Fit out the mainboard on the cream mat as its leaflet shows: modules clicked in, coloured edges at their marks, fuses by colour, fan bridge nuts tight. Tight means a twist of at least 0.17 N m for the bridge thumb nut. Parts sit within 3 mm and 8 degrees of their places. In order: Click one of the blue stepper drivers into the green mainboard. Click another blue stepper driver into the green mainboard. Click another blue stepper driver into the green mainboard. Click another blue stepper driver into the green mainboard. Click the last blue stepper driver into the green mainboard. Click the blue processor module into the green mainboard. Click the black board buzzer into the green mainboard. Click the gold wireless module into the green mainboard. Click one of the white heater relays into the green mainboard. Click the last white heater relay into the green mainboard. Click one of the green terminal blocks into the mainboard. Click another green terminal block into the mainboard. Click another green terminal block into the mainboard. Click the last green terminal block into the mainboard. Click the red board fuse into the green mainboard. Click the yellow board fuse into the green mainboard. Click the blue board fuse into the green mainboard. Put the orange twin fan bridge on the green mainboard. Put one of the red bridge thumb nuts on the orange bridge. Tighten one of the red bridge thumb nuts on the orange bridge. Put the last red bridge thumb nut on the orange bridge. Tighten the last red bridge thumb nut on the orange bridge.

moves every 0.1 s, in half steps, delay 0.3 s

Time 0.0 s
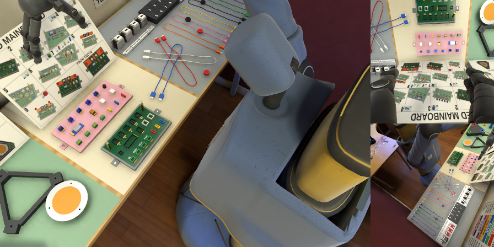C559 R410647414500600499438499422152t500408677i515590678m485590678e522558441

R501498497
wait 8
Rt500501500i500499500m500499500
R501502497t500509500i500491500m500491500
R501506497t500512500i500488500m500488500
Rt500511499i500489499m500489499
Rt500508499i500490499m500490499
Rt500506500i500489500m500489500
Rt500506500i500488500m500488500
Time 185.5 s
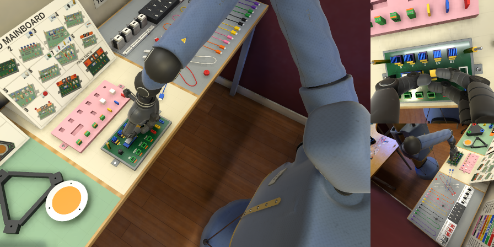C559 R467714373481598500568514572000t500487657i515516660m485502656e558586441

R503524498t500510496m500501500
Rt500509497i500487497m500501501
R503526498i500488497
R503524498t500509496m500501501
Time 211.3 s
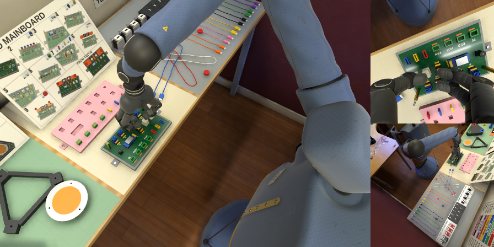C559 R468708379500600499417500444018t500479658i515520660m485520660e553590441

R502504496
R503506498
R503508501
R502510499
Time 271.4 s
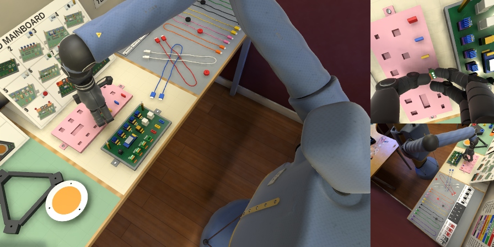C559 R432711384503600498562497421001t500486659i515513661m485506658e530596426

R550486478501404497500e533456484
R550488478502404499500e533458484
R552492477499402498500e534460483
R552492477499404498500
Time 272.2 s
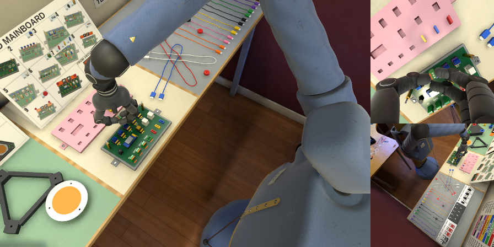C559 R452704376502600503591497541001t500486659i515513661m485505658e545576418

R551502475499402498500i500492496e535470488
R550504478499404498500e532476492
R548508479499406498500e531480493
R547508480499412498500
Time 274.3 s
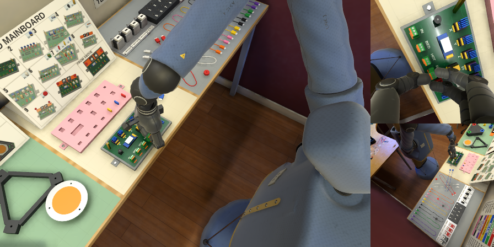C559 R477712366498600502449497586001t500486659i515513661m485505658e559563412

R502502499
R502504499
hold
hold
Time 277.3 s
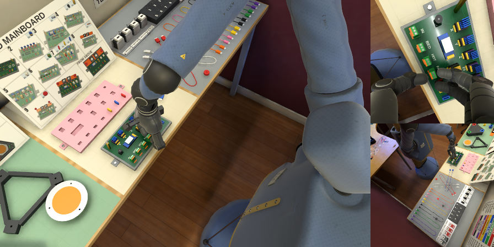C559 R477712366498600502449497586016t500480659i515519660m485517659e559563413

R501478497
R501482497
R501488497
hold
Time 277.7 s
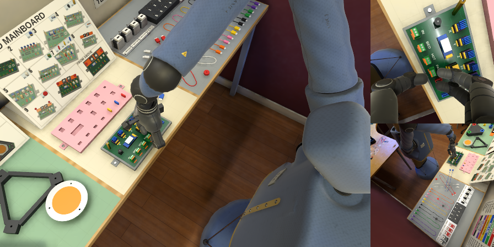C559 R477709366498600502449497586016t500480659i515519660m485518660e560562412

hold
hold
R490496504499490498500
R482496509497480495500e491504496
R479500511497478495500
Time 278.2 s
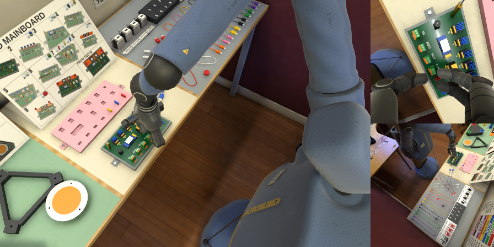C559 R477707366498600502449497586016t500480659i515519660m485518660e562561412

R482504509497478495500
R489506505
R497508499
R501506497
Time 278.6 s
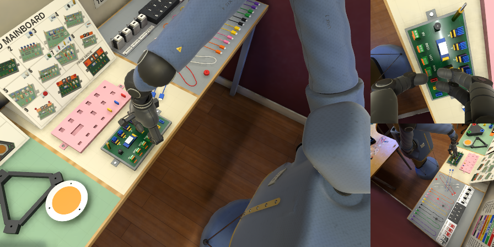C559 R474707367500600500439500580016t500480659i515519660m485518660e560562411

R501504497
R501506497
R502508496
R502512496
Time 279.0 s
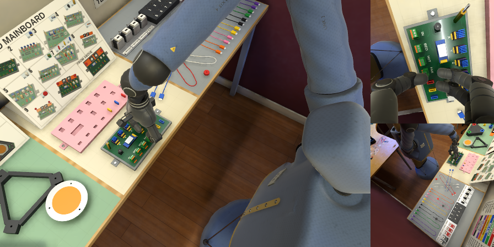C559 R472709368502600499435502576016t500480658i515519660m485518660e558563412

R502514496
R501516497t500498503
R501518497t500497504
R501520497t500496505
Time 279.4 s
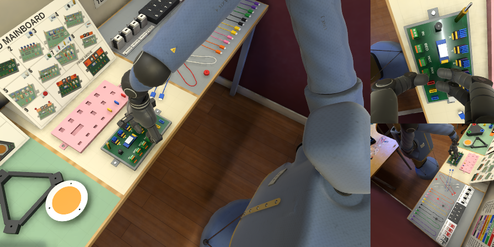C559 R473710368502600499435502576014t500482656i515519660m485518660e558563412

R501522497t500496506
R501518497t500495507
Rt500494508
Rt500493509
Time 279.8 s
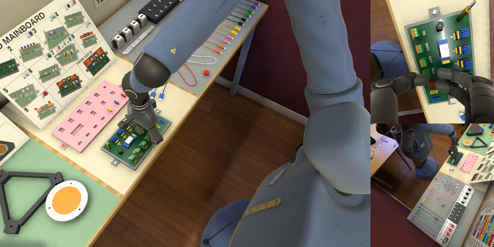C559 R473711368502600499435502576014t500482655i515519660m485518660e557564413

R501516497503500501500t500492510
R501514497
R501506497t500491510
R499496498t500490510
R498480501t500490509
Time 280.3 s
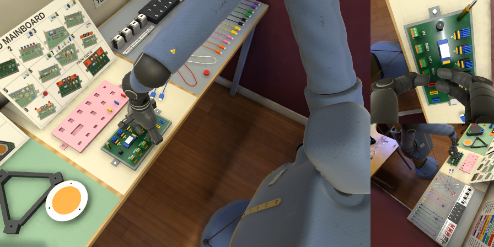C559 R473711368502600498435503576013t500483655i515519660m485518660e557564413

R496466509t500489507m500501500
R484462531502502503500t500493503e520486497
R469464557502506503500t500502495i500501500m500502500e515490502
R458474576502508503500t500506493
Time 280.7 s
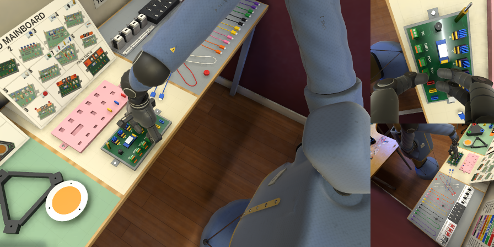C559 R472709368502600499435502576018t500478663i515519660m485518660e558563412

R452484586504506502500t500505494i500502500m500502500
R452494589504506502500
R452500586502508503500
R452506586503508505500
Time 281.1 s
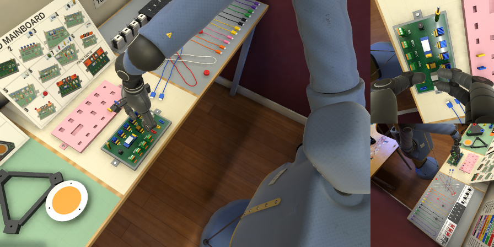C559 R467702379500600499437500578022t500475661i515520660m485520660e562561413

R454514585505508504500e477522512
R458524573505506504500
R467530556
R481528533502502503500
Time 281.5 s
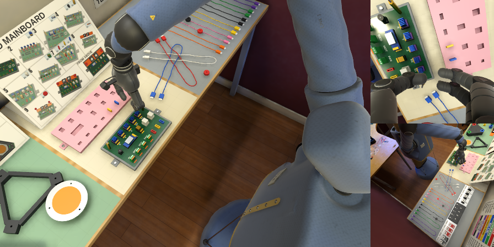C559 R457703399498600500441499581021t500478659i515521660m485521660e560565417

R493524511e484526524
R500512500e491520520
Re494510509
hold
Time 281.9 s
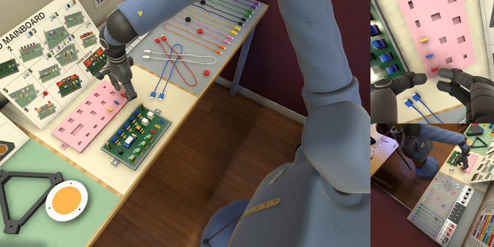C559 R450709412497600502444497583021t500478659i515521660m485521660e555570420

hold
hold
R500504500
R497510502
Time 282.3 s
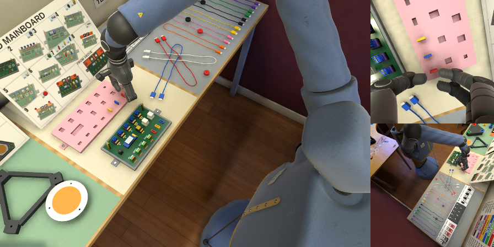C559 R450711412496600502444496583021t500478659i515521660m485521660e554572422

R497516502
R498518501
R500514500
R501510497
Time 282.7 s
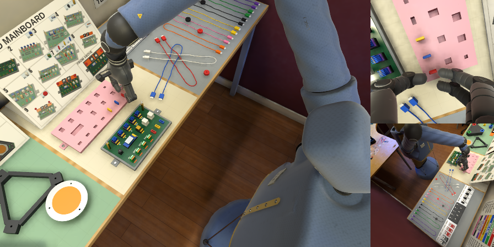C559 R449712413496600502444496583021t500478659i515521660m485521660e554573423

R501504497
R501502497
Rt500504500i500495500m500496500
Rt500505500m500495500
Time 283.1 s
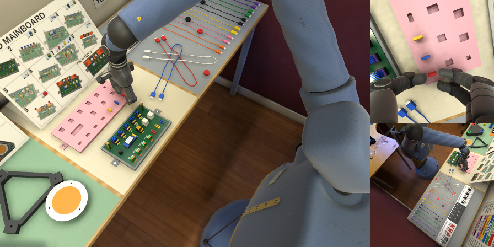C559 R449716413496600503444496583021t500478659i515521660m485521660e552574424

Ri500494500m500495500
Rt500500499i500498500m500495500
Rt500498500i500500499m500495500
Rm500495500
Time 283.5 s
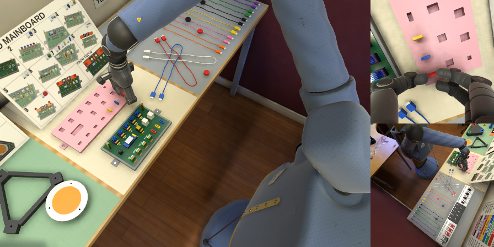C559 R449716413496600503444496583014t500481659i515518661m485517660e552575424

Rm500495500
Rm500495500
Rt500502499i500499499m500499499
Rt500505498i500497499m500499499
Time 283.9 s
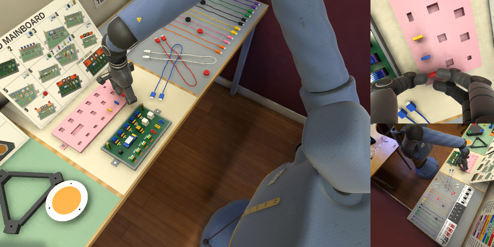C559 R449716413496600503444496583012t500480659i515517660m485512660e552575424

Rt500507497i500495498m500498498
Rt500506497i500494498m500497498
Rt500505498
Rt500505498i500493497m500498499
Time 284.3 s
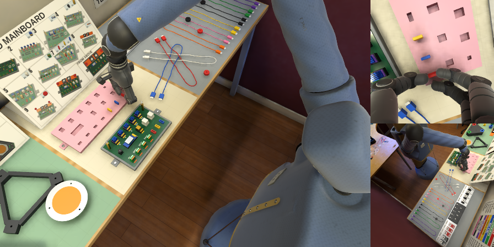C559 R449716413496600503444496583009t500482658i515517660m485509659e552575424

R501496497
R501486497t500505498i500492497
R501474497
R508454490
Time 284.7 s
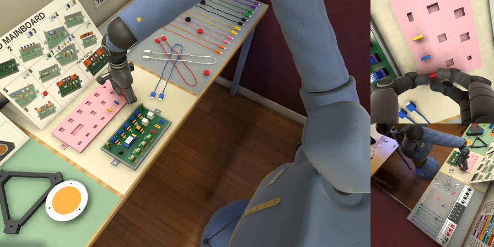C559 R449716413496600502444496583006t500483658i515517660m485506658e552575424

R517438478
R534432455500502500500
R548442437
R558458426502504499500
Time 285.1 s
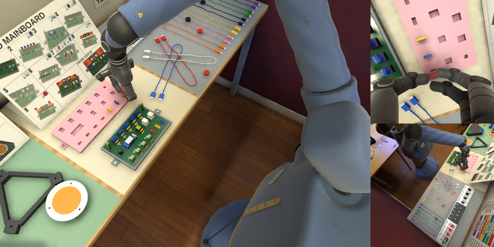C559 R450709412496600503444496583006t500483658i515517661m485506658e554572423

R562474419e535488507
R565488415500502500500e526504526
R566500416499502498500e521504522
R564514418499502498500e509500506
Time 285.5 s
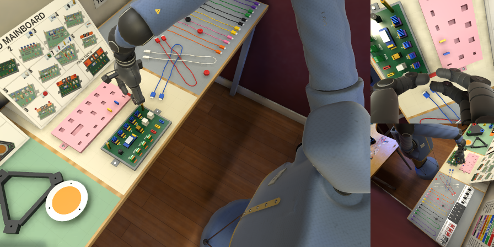C559 R460699399496600503446495584006t500483658i515517661m485506658e564565419

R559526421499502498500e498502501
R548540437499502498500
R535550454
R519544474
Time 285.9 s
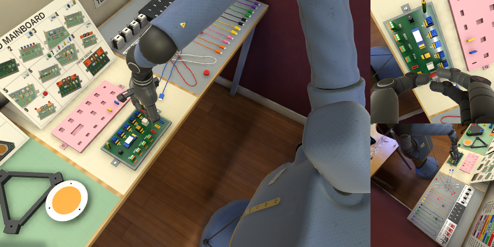C559 R474700381495600504447494585006t500483658i515517661m485506658e569564422

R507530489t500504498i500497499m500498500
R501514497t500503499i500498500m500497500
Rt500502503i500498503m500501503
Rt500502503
